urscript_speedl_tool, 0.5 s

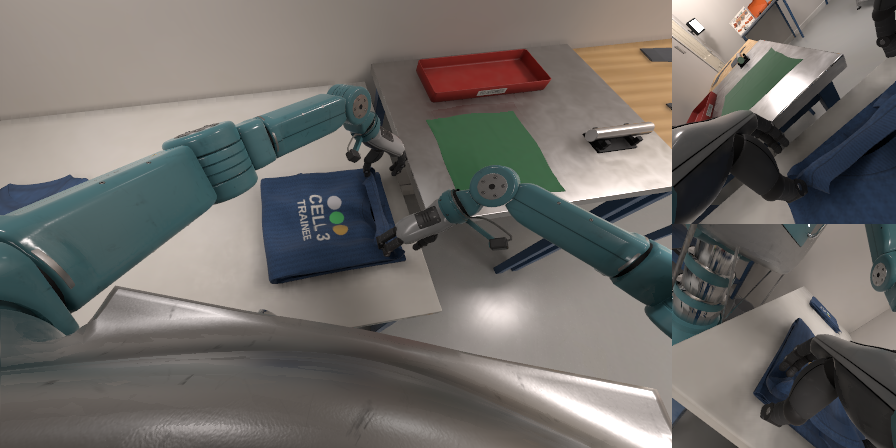R 146 542 221, -9 100 -1, -98 -9 -17, 55, tips 15 12 124, 21 81 125, 4 81 125. L 116 542 434, -6 100 -1, -98 -6 -17, 54, tips 15 -12 124, 21 -82 125, 4 -81 125. Base. Camera 585, 0 89 46, 100 0 0

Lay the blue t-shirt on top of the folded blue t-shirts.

speedl(in_tool([0.000, -0.010, 0.000, 0.06, 0.00, 0.00]), a=5) # right
rq_move(110) # right
set_thumb([0.000, 0.000, 0.000]) # right
set_index([0.000, 0.000, 0.000]) # right
set_middle([0.000, 0.000, 0.000]) # right
speedl(in_tool([-0.001, -0.011, 0.000, 0.05, -0.01, 0.00]), a=5) # left
rq_move(110) # left
set_thumb([0.000, 0.000, 0.000]) # left
set_index([0.000, 0.000, 0.000]) # left
set_middle([0.000, 0.000, 0.000]) # left
set_base([0.000, 0.000, 0.000])
